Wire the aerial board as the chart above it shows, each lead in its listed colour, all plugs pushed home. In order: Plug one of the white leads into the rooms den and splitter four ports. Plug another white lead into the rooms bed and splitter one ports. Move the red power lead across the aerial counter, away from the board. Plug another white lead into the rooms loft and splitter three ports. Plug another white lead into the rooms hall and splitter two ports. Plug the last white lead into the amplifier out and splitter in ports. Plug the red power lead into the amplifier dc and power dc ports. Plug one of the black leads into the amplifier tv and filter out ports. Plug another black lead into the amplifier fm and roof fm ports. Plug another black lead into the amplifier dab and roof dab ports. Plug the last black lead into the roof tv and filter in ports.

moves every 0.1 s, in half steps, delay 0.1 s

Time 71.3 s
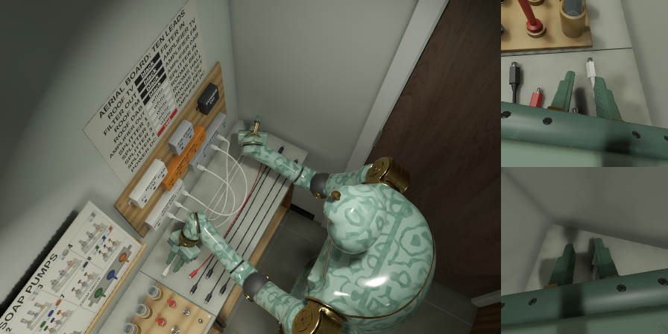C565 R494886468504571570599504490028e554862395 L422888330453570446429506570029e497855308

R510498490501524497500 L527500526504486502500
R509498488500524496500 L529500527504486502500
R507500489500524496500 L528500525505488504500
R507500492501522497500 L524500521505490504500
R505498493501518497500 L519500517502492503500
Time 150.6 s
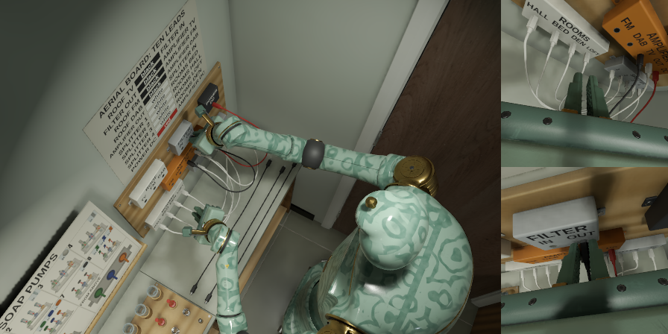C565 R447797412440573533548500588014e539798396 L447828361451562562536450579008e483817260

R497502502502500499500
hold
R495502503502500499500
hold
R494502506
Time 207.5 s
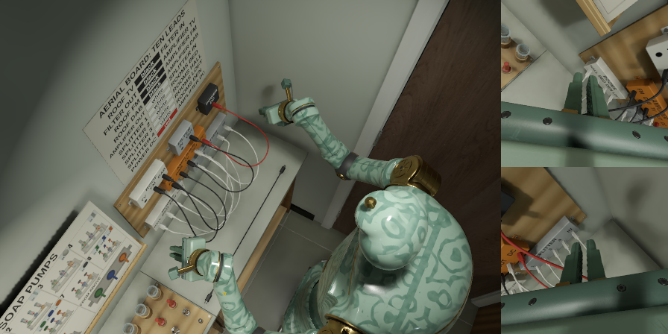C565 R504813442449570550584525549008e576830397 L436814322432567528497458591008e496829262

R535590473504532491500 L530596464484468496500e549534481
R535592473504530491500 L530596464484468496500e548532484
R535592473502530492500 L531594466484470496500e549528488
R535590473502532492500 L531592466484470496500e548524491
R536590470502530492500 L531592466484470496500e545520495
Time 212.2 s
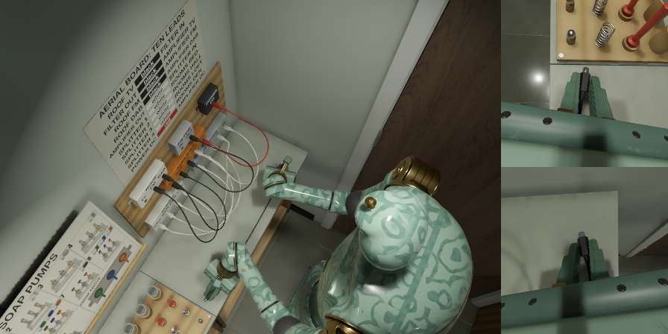C565 R523882425516571568597501476014e585841371 L455883303450571451430500571014e520840269

R501448490500468509500e559508515 L520446519498532501500
R496442489501468511500e555504519 L520440528498532501500
R491434492501468513500e548500523 L517436534500534500500
R485426497500468512500e536496528 L513432534500534500500
R479414503499470510500e515494531 L509438532498530501500
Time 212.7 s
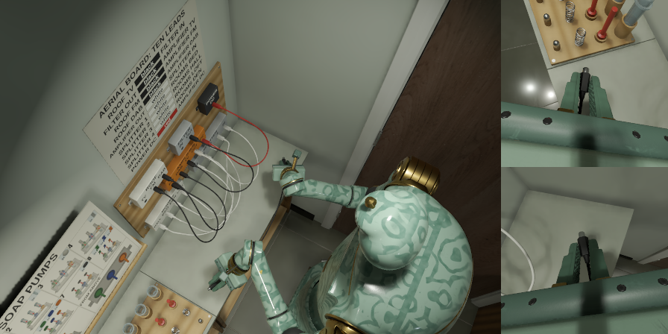C565 R521864423486571569599512507014e599842376 L459866311437571469456500590014e522841263

R473406509498470508500e494494531 L505444529498524501500
R467402514498472508500e478492531 L502446529500522500500
R466402517499474505500e463490528 L502446529500524500500
R468402516499474505500e453488527 L501446527500524500500
R468400513499474505500e447486523 L500444528500524500500
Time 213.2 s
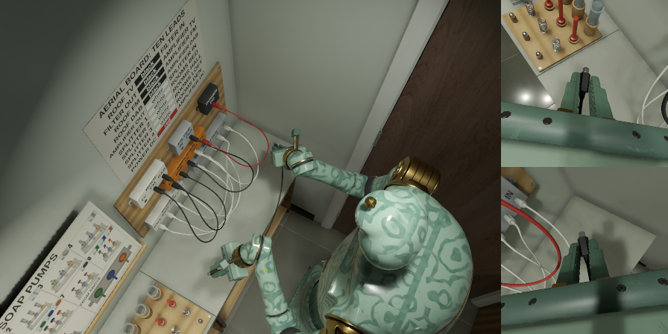C565 R513837426464570561592519533014e592840384 L460851319431571484478500598014e518840264

R467400514499474505500e437480522 L500444528501522502500
R467402514499474505500e429474520 L500446528501522502500
R467402512499474505500e420468518 L500446528500524500500
R465404506498474504500e414462514 L495444528500524500500
R453408494499472503500e411454509 L488438532500524500500
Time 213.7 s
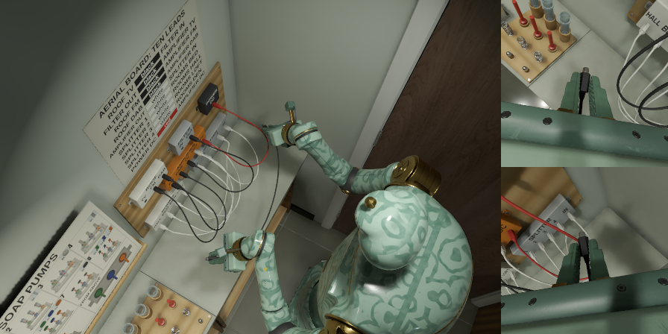C565 R504810429446569548580524555014e571832389 L460835327430571501501500600014e514837269

R443418477503472501500e415450500 L479432535498526501500
R434440457506474499500e430456494 L470430536501526502500
R427460440507476496500e446464489 L462430535501526502500
R426472431509478495500e454468487 L457432534500526500500
R427478429510478494500e461470488 L454436533500524500500
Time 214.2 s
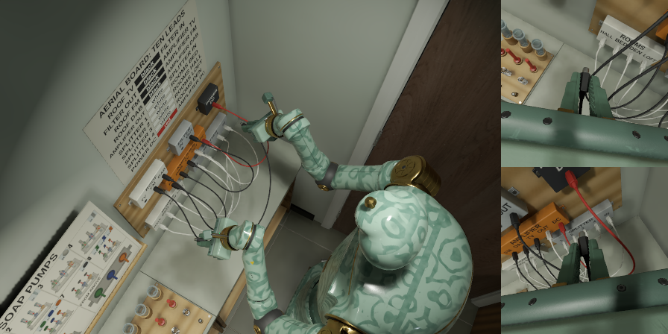C565 R485795417438569537564518574014e552820387 L451816337432571518525500597014e502829279

R427480429509480492500e462466490 L453438534501522502500
R427482429508480493500e464464493 L452438532501522502500
R427492433509482495500 L453446531501520502500
R430502441509484495500 L454458533503518501500
R435518459507488496500 L455476535500514500500
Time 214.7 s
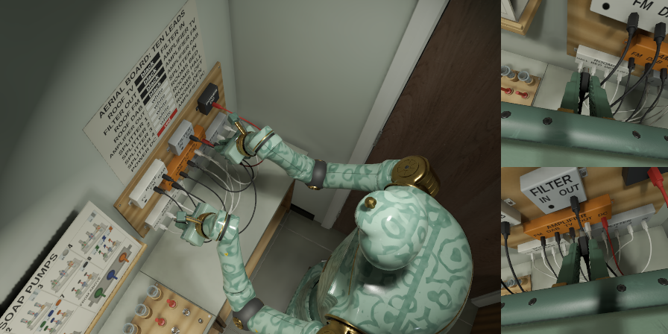C565 R464792399437571533551506586014e542810385 L437802347437571531544500590014e488815283

R442532475507494496500 L456492532500510500500
R452536488507498496500 L463502528501506502500
R466530492 L473506522503504501500
R484516496503500501500 L487504510
R497506499
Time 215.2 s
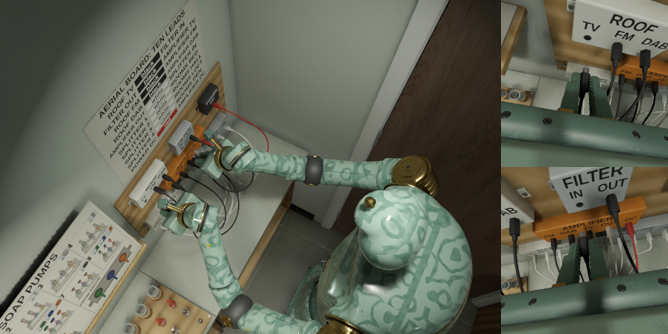C565 R452799394438571535549500587014e540807387 L428801353439571535549499587014e482808283

hold
hold
L500500500
hold
hold
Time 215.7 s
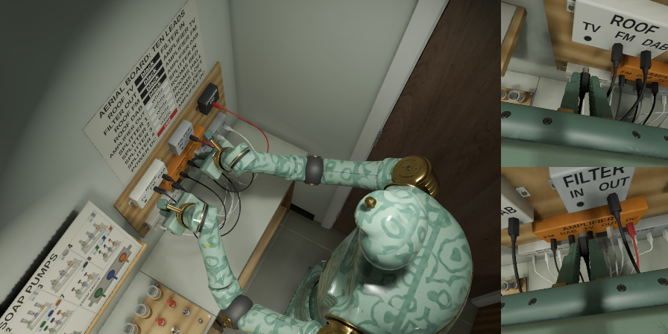C565 R452799395438571535549500587014e540807387 L428802353439571535549499587014e482809283

hold
hold
hold
hold
hold
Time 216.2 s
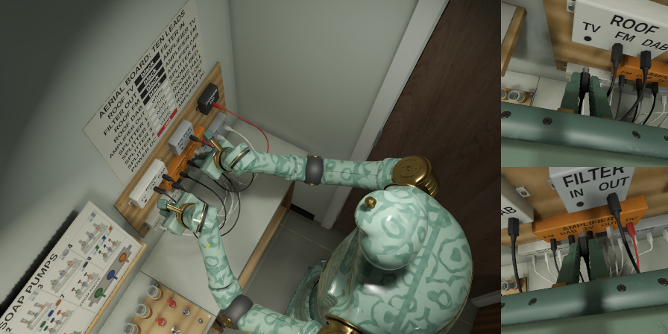C565 R452799395438571535549500587014e540807387 L428802353439571535549499587014e482809283

hold
hold
hold
R492492509 L488492502499502503500e488486495
R480486518499498498500 L473486506
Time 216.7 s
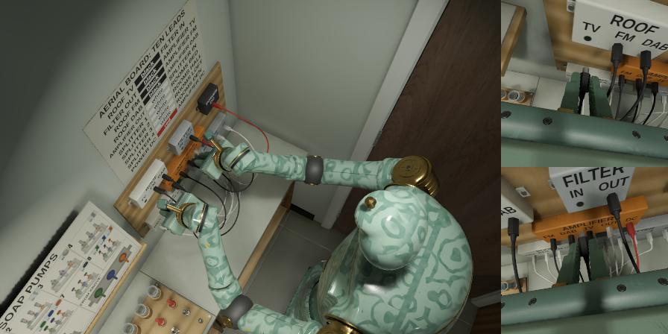C565 R451799395438571535549500587014e540806387 L427801354438570535549500587014e481807282

R477488520 L472486507
R479492516 L474490508
R483494514 L478494510
R484496512 L481498511
R483498510 L484498509
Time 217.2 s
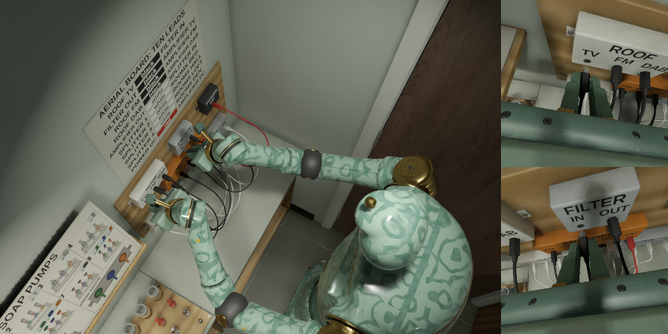C565 R445797400439571534548500588014e537800389 L420799356438570535550500587014e479802284

R485500506 L486498508
R488498507 L488498507
R486500508 L486500508
R481502511 L483502510501500502500
R479502512 L479502512
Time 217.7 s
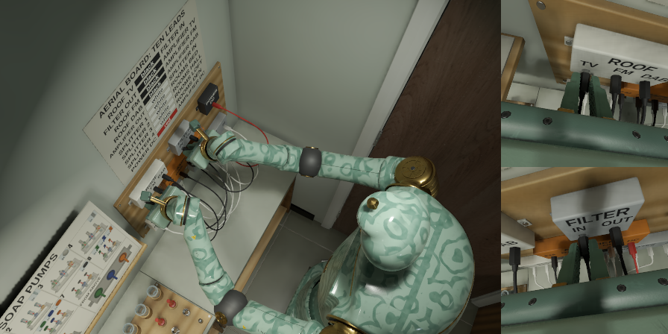C565 R443797401439572534548500588014e536797390 L417799358439571535550500587014e478799285

R481504511
hold
L488502507
hold
R488502507 L490502506
R491502505 L493500504501500502500
R497500502500500500500 L498500501
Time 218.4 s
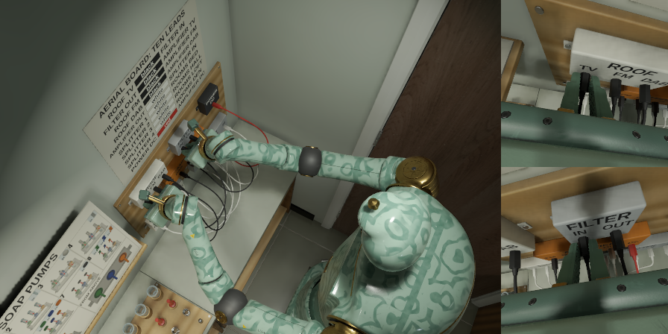C565 R442797402439572534549500587014e536796390 L416799358439571535550501587014e478799285

R498500501
R498500501501498502514 L498500501500500500514
hold
R500500500500500500500 L500500500
L503498498
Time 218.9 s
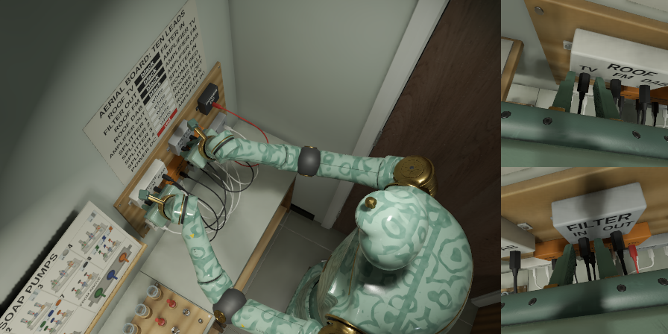C565 R442797402439572534548500588028e536797390 L416799358439571535550501587028e478799285

R505494497 L505496497
R516486491e503502505 L516486491
R526476485 L528476484
R539470484497500502500 L537472476502500499500
R552472482495500503500 L545472465505500497500
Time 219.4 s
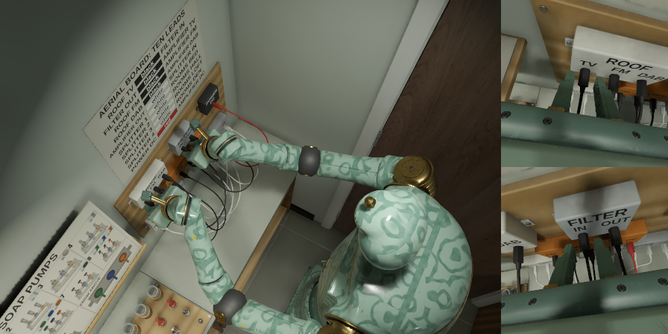C565 R446793400439572533548500588028e537799389 L420796356439571535550500587028e479802285

R570478490488500507500 L552480450512498493500e511536480
R584486503484502512500 L554490437517496490500
R588492526484506512500 L545500438517492490500
R586494550486510508500 L532508447514488492500
R578498568490512506500e531530510 L520514459510488494500
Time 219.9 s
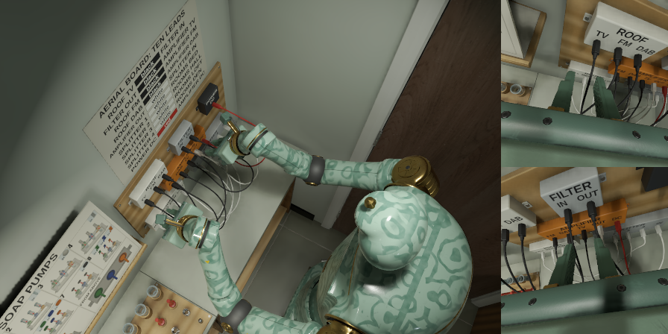C565 R467789402433569526549516586028e544812387 L433792341441569542546485588028e484813279

R571500577491514505500e530522520 L513514470508490493500
R570500582493514504500 L509516472506488494500
R570502582493514504500 L507516473507486496500
R569500580493514504500 L507516473508488498500
R567500581495514503500 L507518473507488496500
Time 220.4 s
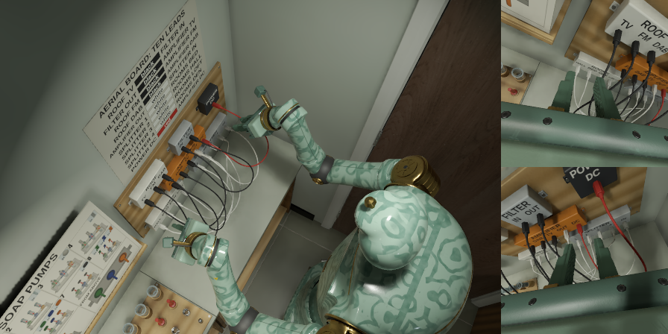C565 R487789423432568529558525577028e552817393 L436797333439568541535476591028e488820274

R566500580495514503500 L507518473507486496500
R561502576493514504500e538502543 L507516475505488497500
R550502559495512503500e549500553 L505512481503492498500
R537500541498508501500e546500548 L505508485503494498500
R519498521e526498526 L502504492
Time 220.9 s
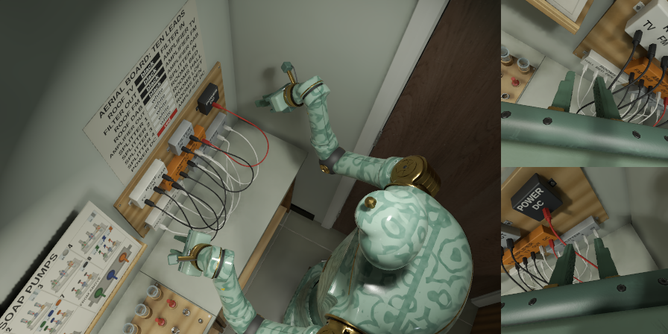C565 R503789442434567533566531569028e562818404 L438801327437567539525470592028e492824271

L501502497500498500500
hold
hold
R502500499498500501500
hold
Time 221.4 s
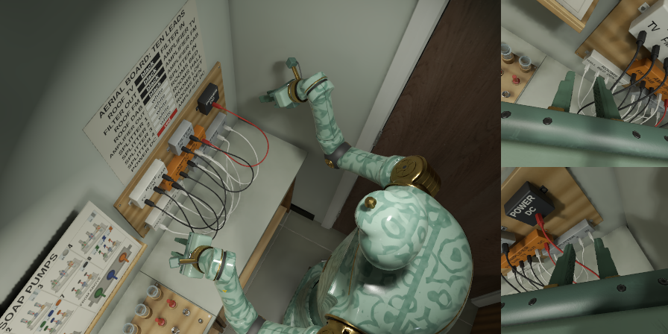C565 R504789444434567533566531568028e563818405 L438801326437567538523470592028e493825271

hold
hold
hold
hold
hold
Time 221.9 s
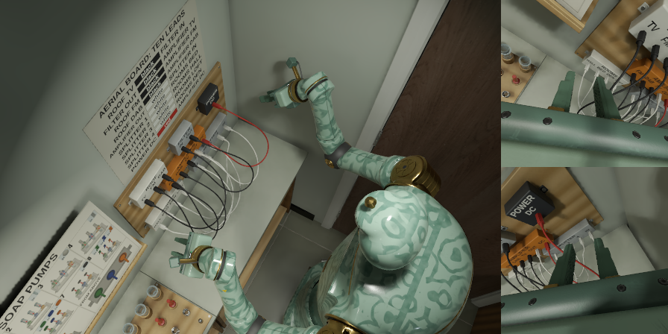C565 R504789444434567533566531568028e563818405 L438801326437567538524470592028e493825271

hold
hold
hold
hold
hold
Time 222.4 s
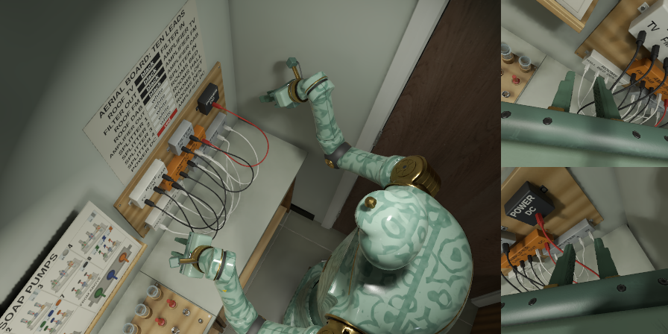C565 R504789444434567533566531568028e563818405 L438801326437567538524470592028e493825271

done
